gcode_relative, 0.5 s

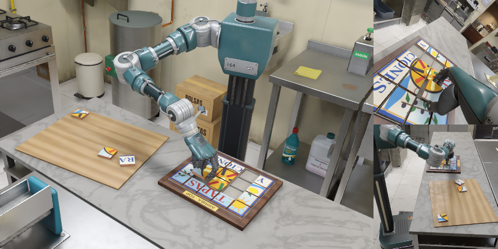R 499 7 52, -1 -1 -100, 31 95 -1, 49, tips 16 15 124, 24 79 125, 7 79 125, -10 43 56, -22 42 51. Base. Camera 1572 273 897, -82 -26 -52, -34 94 6

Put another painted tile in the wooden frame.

G91 G1 X1.1 Y4.6 Z-5.1 A-0.1 B-0.1 C0.7 S34.5
